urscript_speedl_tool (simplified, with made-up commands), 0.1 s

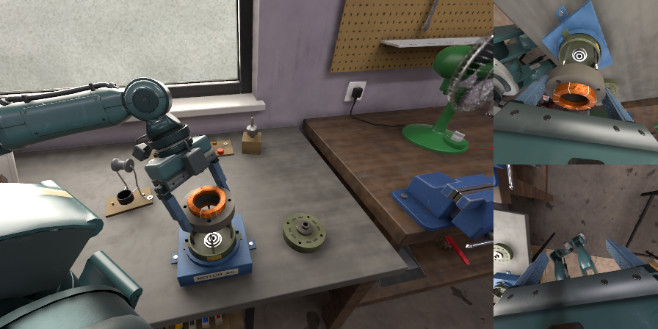R 395 242 37, 0 100 0, 57 0 -82, 110. L -77 318 283, 36 90 -24, 55 0 83, 96. Base. Camera 475, 0 61 79, 100 0 0

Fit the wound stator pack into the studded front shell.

right: speedl(in_tool([0.000, 0.000, 0.000, 0.00, 0.00, 0.00]), a=5)
right: rq_move(0)
left: speedl(in_tool([0.008, 0.001, 0.031, 0.00, 0.00, 0.00]), a=5)
left: rq_move(55)
set_base([0.000, 0.000, 0.00])
